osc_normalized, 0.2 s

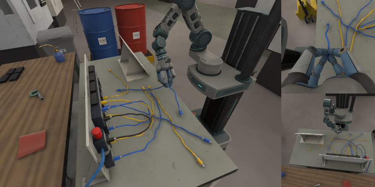R 357 16 96, -1 63 -78, 71 -55 -45, 7, tips 0 -13 157, 13 0 158, 0 13 157, -14 0 157. Base. Camera 693 653 632, -18 -74 -65, -96 28 -6

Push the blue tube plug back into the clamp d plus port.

[0.008, -0.061, -0.110, 0.002, 0.001, -0.067, 1.00, 0.000, 0.000, 0.000, 0.000, 0.000, 0.000, 0.000, 0.000, 0.000, 0.000, 0.000, 0.000, 0.000, 0.000, 0.000]
